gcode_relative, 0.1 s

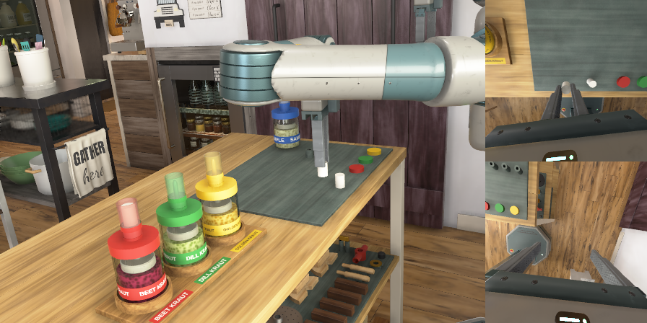R 348 -466 277, 0 0 -100, 0 -100 0, 128. L 437 172 114, 0 0 -100, 14 -99 0, 22. Base. Camera -35 1207 532, 53 -78 -34, -84 -53 -10

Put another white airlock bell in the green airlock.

T2 G91 G1 X6.4 Y18.4 Z17.9 A0.0 B0.0 C0.0 S13.7
